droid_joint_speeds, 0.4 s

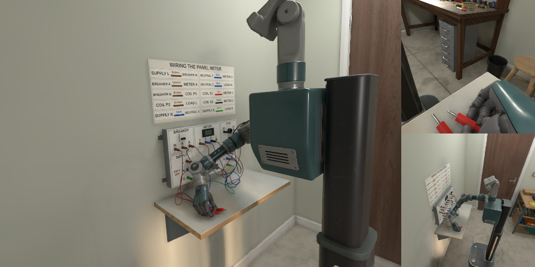R joints 73 16 -113 75 -49 69 112, 362 35 -4, -45 -25 -86, -49 87 1, 2, tips 18 33 105, 19 56 107, 6 43 72, -10 40 64, -21 39 58. Torso joints 720. Base. Camera -235 580 474, 76 -63 -15, -64 -76 -6

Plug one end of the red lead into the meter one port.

[0.00, 0.00, 0.00, 0.00, 0.00, 0.00, 0.00, 1.00, 0.002, 0.012, -0.005, 0.003, -0.010, -0.006, 0.000, 0.000, -0.007, 0.000, 0.000, -0.007, -0.001, 0.001, -0.006, 0.000, 0.000, 0.000, 0.000]
